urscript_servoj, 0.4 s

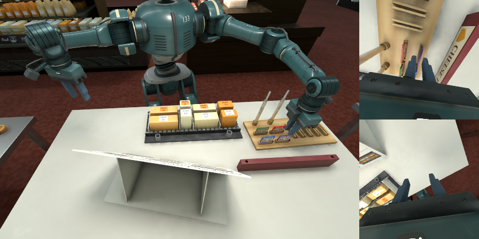R joints 110 95 -89 122 -80 109 -115, 300 -421 232, 0 1 -100, -60 -80 -1, 49. L joints 86 33 -91 47 89 -86 91, 615 331 90, 0 2 -100, 97 -23 -1, 16. Torso joints 417. Base. Camera 868 -210 595, -66 20 -73, 31 95 -2
servoj([1.9177, 1.6639, -1.5483, 2.1298, -1.3921, 1.8941, -2.0054]) # right
rq_move(142) # right
servoj([1.5014, 0.5762, -1.5945, 0.8229, 1.5512, -1.4924, 1.5870]) # left
rq_move(218) # left
set_torso([0.417])
set_base([0.000, 0.000, 0.0000])

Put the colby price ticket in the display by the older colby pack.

servoj([1.4561, 0.5516, -1.5841, 0.7817, 1.5481, -1.4522, 1.5711]) # left
set_base([0.000, 0.000, -0.0001])
